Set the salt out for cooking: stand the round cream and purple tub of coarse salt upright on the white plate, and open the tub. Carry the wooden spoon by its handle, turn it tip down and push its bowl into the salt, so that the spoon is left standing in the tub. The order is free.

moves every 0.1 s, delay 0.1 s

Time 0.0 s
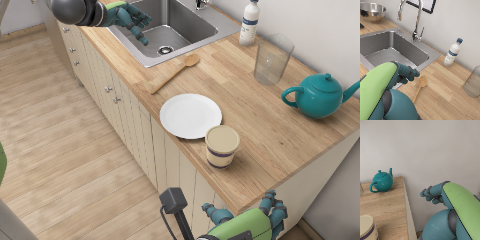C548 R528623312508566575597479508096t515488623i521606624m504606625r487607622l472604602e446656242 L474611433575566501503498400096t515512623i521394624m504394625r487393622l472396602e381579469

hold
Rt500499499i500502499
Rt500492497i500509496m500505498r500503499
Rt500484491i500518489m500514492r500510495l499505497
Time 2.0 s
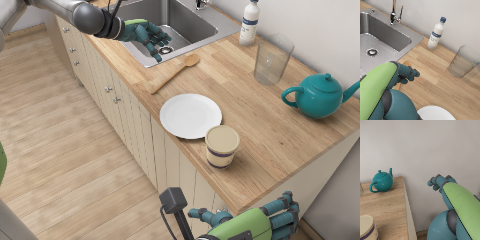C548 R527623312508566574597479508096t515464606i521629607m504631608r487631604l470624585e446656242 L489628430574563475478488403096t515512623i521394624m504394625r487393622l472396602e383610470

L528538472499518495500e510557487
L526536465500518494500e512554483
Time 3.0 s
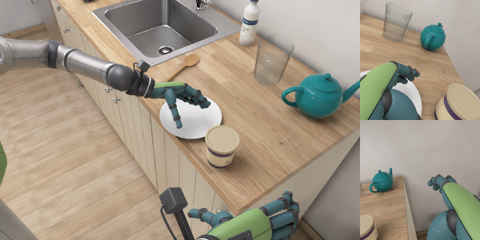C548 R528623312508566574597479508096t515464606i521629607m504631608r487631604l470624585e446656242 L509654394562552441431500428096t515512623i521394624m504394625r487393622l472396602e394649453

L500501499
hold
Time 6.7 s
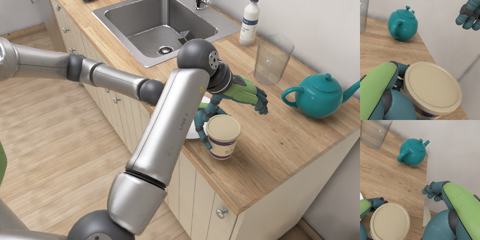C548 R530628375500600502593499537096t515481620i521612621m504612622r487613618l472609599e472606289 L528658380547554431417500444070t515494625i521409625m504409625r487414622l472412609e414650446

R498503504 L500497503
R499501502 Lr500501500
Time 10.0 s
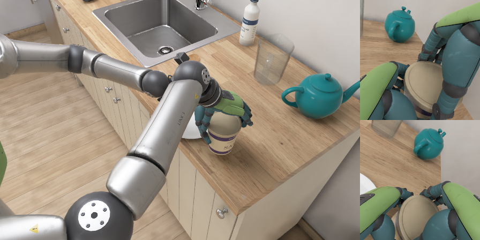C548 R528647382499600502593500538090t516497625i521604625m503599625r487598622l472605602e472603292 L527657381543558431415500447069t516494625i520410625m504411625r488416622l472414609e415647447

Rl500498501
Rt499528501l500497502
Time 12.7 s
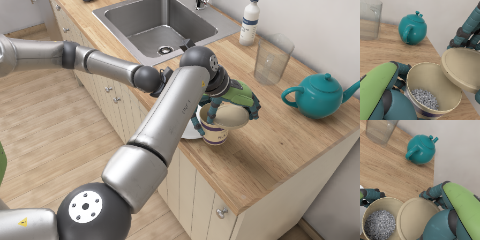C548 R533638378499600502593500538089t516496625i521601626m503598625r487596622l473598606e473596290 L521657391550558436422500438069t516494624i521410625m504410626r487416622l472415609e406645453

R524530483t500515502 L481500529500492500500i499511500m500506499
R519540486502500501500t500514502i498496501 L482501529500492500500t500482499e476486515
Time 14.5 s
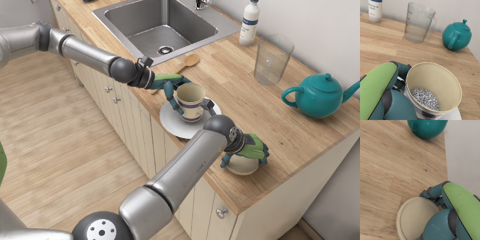C548 R543674372497600506593500537090t515495625i521602625m503599625r488597622l473598606e471616290 L506663415561561450437499422069t516495624i521410625m504410625r487416622l472415609e387636462

R500507501 L500507500501500503500
R499506500 L500507500501500503500
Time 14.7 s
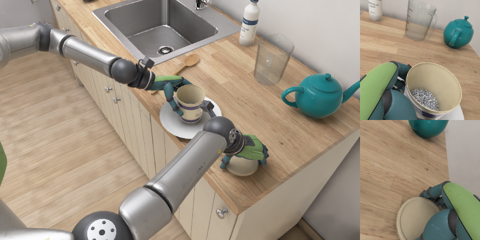C548 R543675372497600506593500537090t515495625i521602625m503599625r488597622l473598606e470616291 L506665415560563450437498422069t516495624i521410625m504410625r487416622l472415609e387636462

R499505500 L500506500501500502500
R500505500 L500503500501500501500
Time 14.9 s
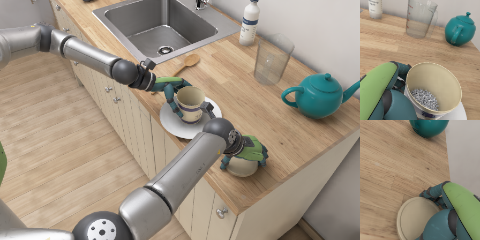C548 R543675372498600506593500537090t514495625i521602625m503599625r488597622l473598606e470617291 L506666414558564451437497422069t516495624i521410625m504410625r487416622l472415609e388637461

Ri499498501m502495501r500499500 L500501501
R499504499
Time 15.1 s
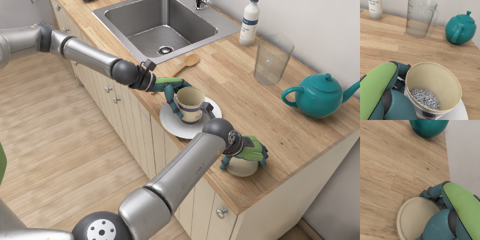C548 R543676372498600506593499537090t514495625i521602625m503598625r488596622l473598606e470617291 L506666415558565451437497422069t517495624i521410625m504411625r487416622l472415609e388637461

R499504499500500501500
hold
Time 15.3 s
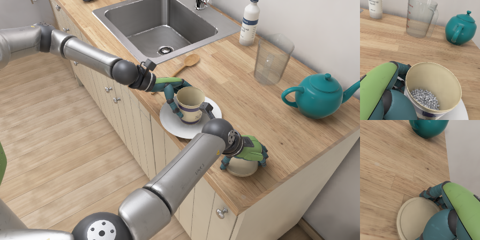C548 R543676372499600506593499537090t514495625i521602625m504598625r488597622l473598606e470617290 L506666415558565451437497422069t517495624i521410625m504411625r487416622l472415609e388637462

hold
R499503500t500509502m501497501 Lt500488500i499508501m501504500r500501500
Rt500502500i500499500m500499500r500499500 L500500501t500496500i500502500m500501500
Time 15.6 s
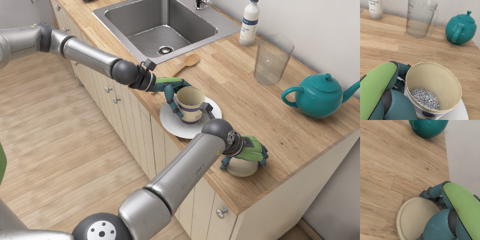C548 R543676372499600506593499537091t514495625i521602625m504599625r488597622l473598606e470617290 L506666415558565451437497422070t517495624i521409625m504410625r487416622l472415609e388637462

R500502500t500499500i500501500m500501500r500501500 L499499501t500501500i500499500m500499500r500499500l500499500
Ri500502499r500502500l500501499 Lt500501500i500499500m500499500r500498500l500498500
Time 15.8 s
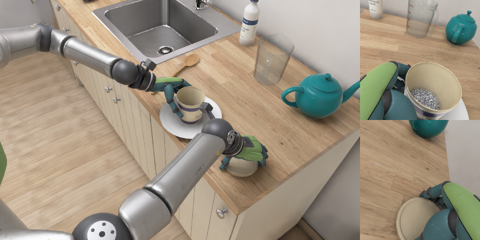C548 R543676372498600506593499537093t514492624i521601626m503598625r488597622l473597606e470617291 L506666415558565451437497422073t517497624i521408625m504409625r487416622l472414609e387636462

R499501499t500499500i500504499m500503500r500503500l500502499 L499499500t500501500i500498500m500498500r500497500l500497500
R500499499i500505498m500504500r500503500l500503499 L499498501t500502500i500498500m500497500r500497500
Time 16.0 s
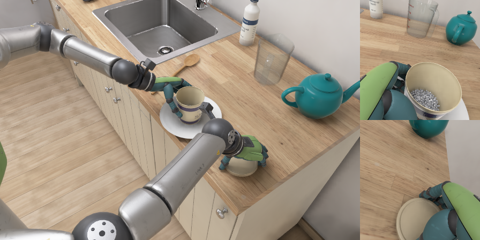C548 R543675372498600506593499537094t514492624i521602626m503599625r488598622l473598605e470617290 L505666415558565451437497422074t517497624i521407625m504409625r487414622l472413609e387636462

R500492500t500495498i500509496m500510500r500509499l500507496 L495494505t500507500i500494500m500494500r500492500l500493499
R499482500t501491496i500512494m501514497r500513496l500507496 L490488509t499513499i500492500m500489500r500486500l500486495
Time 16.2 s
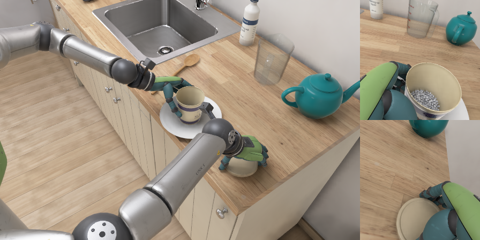C548 R543674372498600506593500537096t514491624i521604625m503603625r487601622l473600604e471616290 L505665416558565451437498422079t517500624i521405625m504406625r487411622l472410609e386634463

R494472496503502500500i500510495m501510497l500507496 L483481515t499514499i500491500m500488500r501482500l500485493
R490467492506505500500t501494497i500505497m500504497r500506497e508484470 L480477519t499509499i500493499
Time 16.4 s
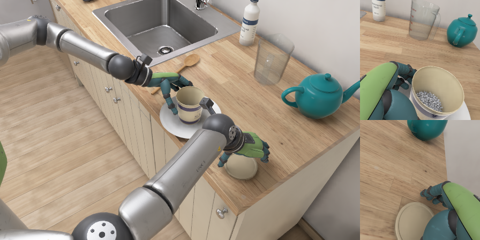C548 R542668371498600508593499536096t515485621i521609623m504612623r487610619l473605602e472614287 L501661419558565451437498422096t516509624i521398625m504398626r487400622l472400605e383627466

R485472488507506501500i500502498m500500499l499504497 L481478517
R482479487508507501500i500502498r500501500l499503498 L484480514t499500500r500498499
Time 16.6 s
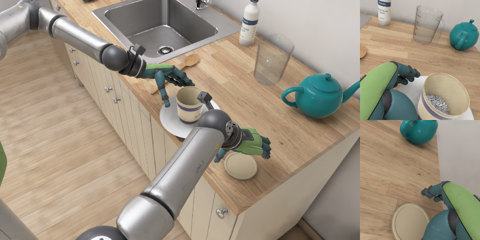C548 R539662369498599514595497532096t515483620i521608623m504612622r487612618l473607600e473611279 L497656423558565451437498422096t516513623i521394624m503394625r488394622l473399604e380613470

R480483486510508501500l499503498 L486482512e510403502
R476482483512509501500i500504497 L487485510e507426495
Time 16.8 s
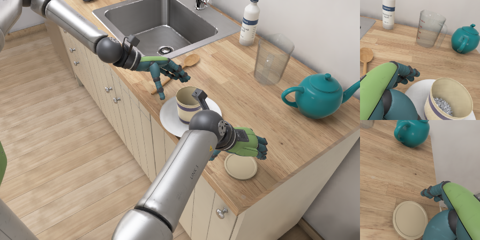C548 R535658366499598521597496526096t515482620i521607623m504612622r487613618l472608599e474610271 L494653425558565451437498423096t515513623i521394624m503394625r488393622l473399604e383591470

R472481481513510501500i500504497 L489487512e496457494
R470480480514511500500i500504497 L493494507e496482497
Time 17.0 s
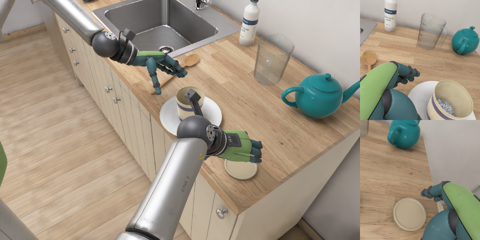C548 R529654362500595531598494518096t515482620i521608623m504612622r487613618l472610598e473611262 L491650427558565451437498422096t515513623i521394624m504394625r488393621l473399604e382581469

R470481480515511501500i500504497 Le498496499
R470480480515511501500 L500500500500500501500
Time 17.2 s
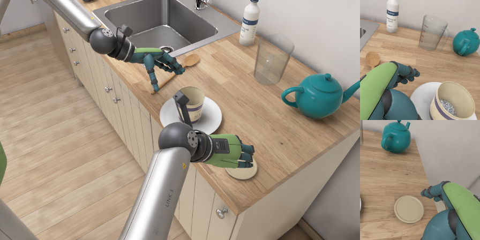C548 R523649358503591541599493509096t515482620i521608623m504612622r487613618l472610598e472613253 L491650428558565451437498422096t515512623i521394624m504394625r488393621l473399604e381580469

R470480480514511501500
R470481480514511501500
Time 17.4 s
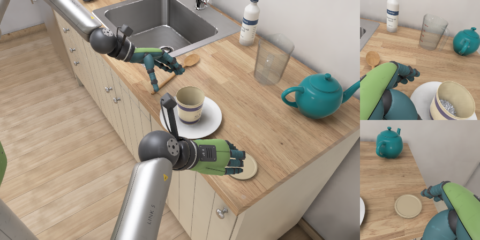C548 R515644353508585552600493497096t515482620i521608623m504612622r487613618l472610598e469615245 L491649427558565451437497422096t515512623i521394624m503394625r488393621l473399604e381580469

R470482480514511501500e487509472
R470481481515511501500e487508475
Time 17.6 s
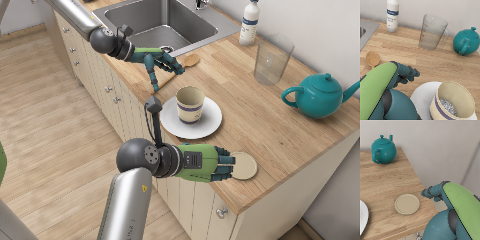C548 R508639349512579561599494488096t515482620i521608623m504612622r487613618l472610598e467617239 L491649427558565451437497422096t515512623i521394624m504394625r488393621l473399604e381580469

R470482482514511501500e488509478
R473484483513510501500e489509483
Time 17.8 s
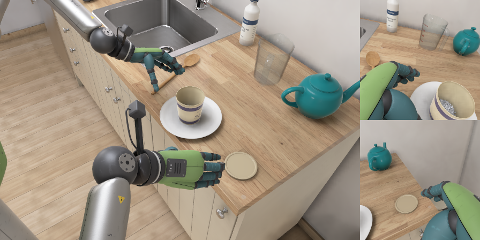C548 R502635345517572567598497479096t515482620i521608623m504612622r487613618l472610598e464619234 L491649427558565451437497422096t515512623i521394624m503394625r488393621l473399604e381580469

R478487486511508501500
R484490490508506500500
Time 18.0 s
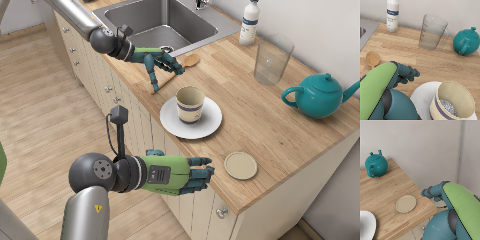C548 R499633343520567571597499474096t515482620i521608623m504612622r487613618l472610598e462621231 L491650427558565451437497422096t515512623i521394624m503394625r488393621l473399604e382580469

R490493494505504500500
R495497497
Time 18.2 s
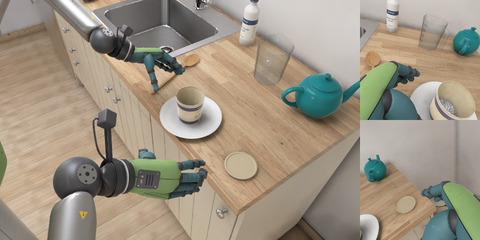C548 R496631341523564573596500471096t515482620i521608623m504612622r487613618l472610598e461622230 L491650427558565451437497422096t515512623i521394624m503394625r488393621l473399604e382580469

hold
hold
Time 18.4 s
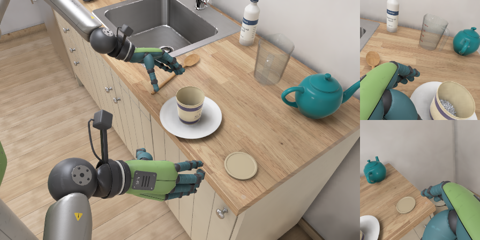C548 R496631341522564573596500471096t515482620i521608623m504612622r487613618l472610598e461622229 L491650427558565451437497422096t515512623i521394624m504394625r488393621l473399604e382580469

hold
Li499500500m500501500
Li498500500m500515500r500509502l499498499
Li496500500m501544487r500533497l501518505
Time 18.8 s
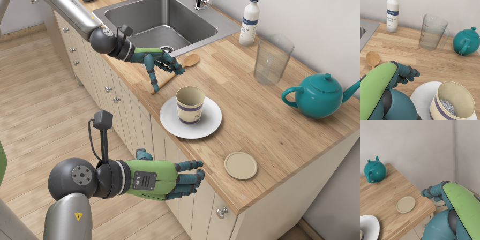C548 R496631341522564573596500471096t515482620i521608623m504612622r487613618l472610598e461622229 L491650427558565451437497422096t515512623i521394624m504398626r488395622l473399604e382580469

Li495500500m502557463r501560474l505550497
Lm502542454r502556448l507562470
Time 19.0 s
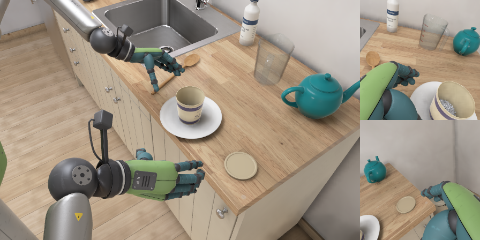C548 R496631341522564573596500471096t515482620i521608623m504612622r487613618l472610598e461622229 L491650427558565451437497422088t515512623i518394624m504425620r488416622l473408608e382580469

Lm502519467r500532453l504541452
Lr500507473l501513460
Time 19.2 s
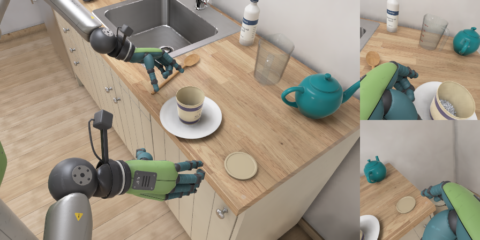C548 R496631341522564573596500471096t515482620i521608623m504612622r487613618l472610598e461622229 L491650427558565451437497422072t515512623i516396624m506455582r489460577l479462579e382580469

Lm500502493r501500493l500499481
Lr501500498l501500498
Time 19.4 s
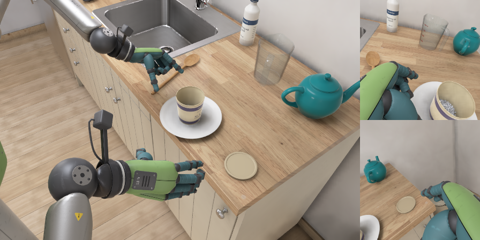C548 R496631341522564573596500471096t515482620i521608623m504612622r487613618l472610598e461622229 L491650427558565451437497422071t515512623i516396624m506456579r489460571l478461562e382580469

L500500502501501500500t500495501i499505501m500500496r501500496l501500498
L500501504502503500500t500489501i499511501
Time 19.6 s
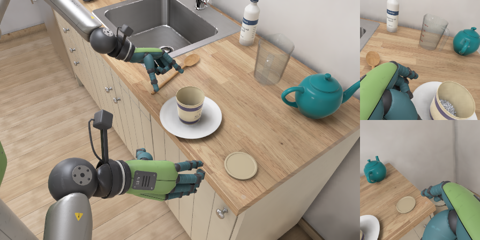C548 R496631341522564573596500471096t515482620i521608623m504612622r487613618l472610598e461622229 L491650428558565451437497423071t515512623i516396624m506457575r490460570l479461561e381579469

L501502507503507500500t500488501i499512500e496498500
L501502510505511501500t500489499e494498500
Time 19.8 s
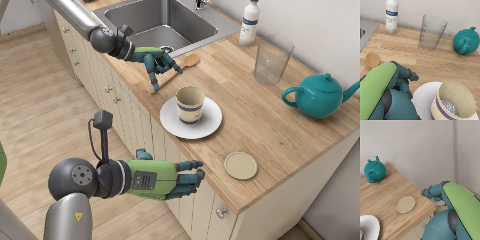C548 R496631341522564573596500471096t515482620i521608623m504612622r487613618l472610598e461622229 L491650429556566450434499425059t515505624i515405626m506456575r490460567l479461560e381579469

L501502512507513501500t500489494i500508491e495496499
L501502513508515501500t500488487i501511484e498493498
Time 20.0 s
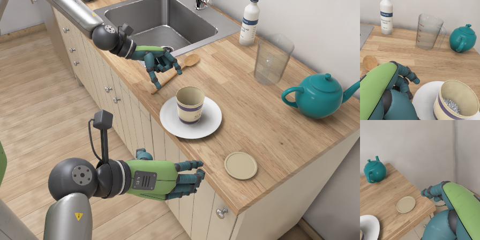C548 R496631341522564573596500471096t515482620i521608623m504612622r487613618l472610598e461622229 L491650431551569448428502431050t515498624i515410625m506456574r490460567l479461559e380578468

L501502514508515501500t501488484i502511484e502490497
L501502514509516501500t501491488i502510490e506488497
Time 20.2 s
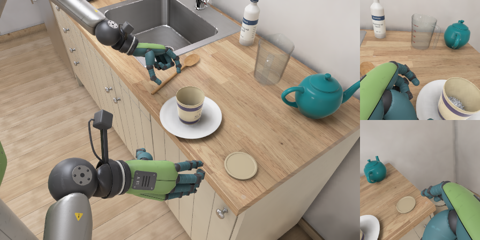C548 R496631341522564573596500471096t515482620i521608623m504612622r487613618l472610598e461622229 L491651434544572447420505440036t515489616i515419614m506456574r490460567l479461559e380576468

L502503513509516501500t501489494i501510497e508489497
L502504514508516501500t500497499i500502499m500500499r500500499
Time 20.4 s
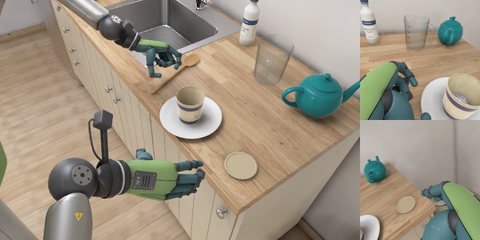C548 R496631341522564573596500471096t515482620i521608623m504612622r487613618l472610598e461622229 L491652437538576447414508450028t516484608i517425608m506456574r490460567l479461559e382573467

L502504514508516501500t501488496i501509496m500500497r500500497l500500498
L501504513509516501500t500498499i500502500m500501500r500500499l500500501e510496498
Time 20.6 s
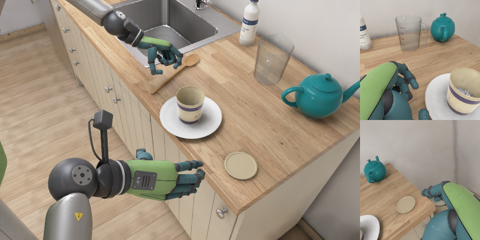C548 R496631341522564573596500471096t515482620i521608623m504612622r487613618l472610598e461622229 L491653440531580448408510461023t516480607i517428608m506456574r490460566l479461559e385571466

L501504513509515501500m500500501l500500501e509500499
L501505514508515501500t500501501r500500501e510501499
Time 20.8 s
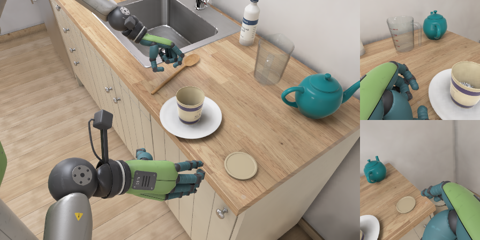C548 R496631341522564573596500471096t515482620i521608623m504612622r487613618l472610598e461622229 L491654443524583450404512474016t517475606i517432607m506457573r490460565l479461559e386571466

L502505513508516501500t500494499i501507498m500500499r500499499l500500499
L502505513508516501500t500499500i500499500m500500501r500500501l501500500
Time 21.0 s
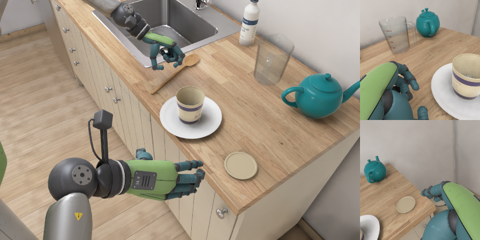C548 R496631341522564573596500471096t515482620i521608623m504612622r487613618l472610598e461622229 L491655446518586453402513486017t517476606i517431608m506456574r490460566l479461560e389571466

L502505513508516501500i500499500m500500501l501500500
L501506513509516500500m500500501l500500501
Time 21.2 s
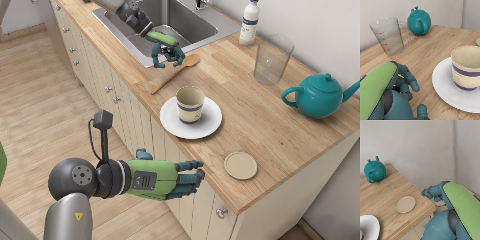C548 R496631341522564573596500471096t515482620i521608623m504612622r487613618l472610598e461622229 L491657449511590458401512502015t517474606i517432607m506457575r490460566l479461559e392572466

L501506513509516500500
L502506512508516501500
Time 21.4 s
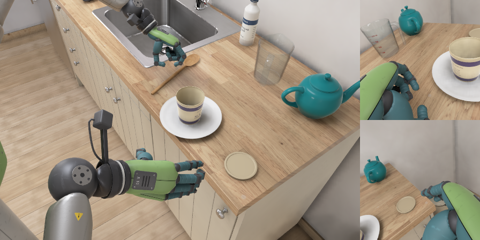C548 R496631341522564573596500471096t515482620i521608623m504612622r487613618l472610598e461622229 L491658452507592462401512511016t517475606i517431607m506457575r490460566l479461560e394574466

L502506512508516501500
L502507512508515501500
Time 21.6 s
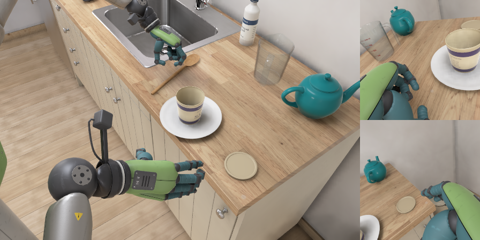C548 R496631341522564573596500471096t515482620i521608623m504612622r487613618l472610598e461622229 L492660455501595469404510527016t517475606i517431607m506457575r490460566l479461560e398575466

L501507512508515501500
L501507512508515501500
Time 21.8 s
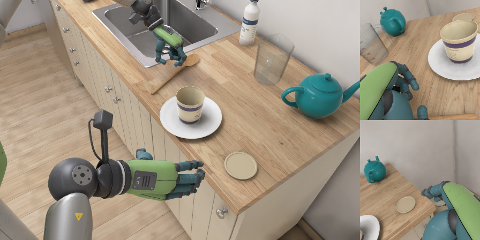C548 R496631341522564573596500471096t515482620i521608623m504612622r487613618l472610598e461622229 L492661458497597475408507538016t517475606i517431607m506457575r490460566l479461560e402575465

L501507511508515501500
L501506510507513501500
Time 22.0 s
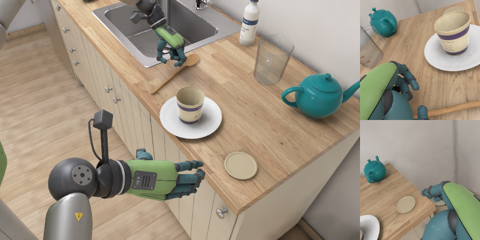C548 R496631341522564573596500471096t515482620i521608623m504612622r487613618l472610598e461622229 L492663460495598479411505546016t517475606i517431607m506457575r490460566l479461560e405576464

L501505508505510500500
L501504505504507500500
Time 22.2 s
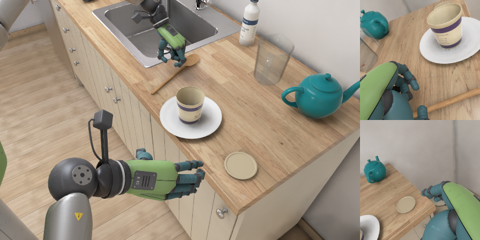C548 R496631341522564573596500471096t515482620i521608623m504612622r487613618l472610598e461622229 L492664463493599485416502554016t517475606i517431607m506457575r490460566l479461560e408577464

L500502503503504500500
hold
